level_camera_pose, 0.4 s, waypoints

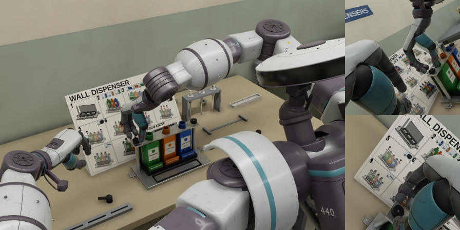R -136 702 1027, 2 100 0, -69 1 73, 25, tips 20 36 152, 34 83 155, 8 80 154. L -272 657 853, 19 81 56, -27 59 -77, 4, tips 21 -41 153, 24 -76 155, 8 -54 93. Base. Camera 1671, -1 52 85, 100 2 0
R466675507502600500431501573025t500500500i500500500m500500500 L432664463519581556473559423004t500500500i500500500m500500500 B500500500

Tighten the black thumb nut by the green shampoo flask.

R466675508501600499401501511028t501498501m501502501 L432664463519581555473558423004t500499500
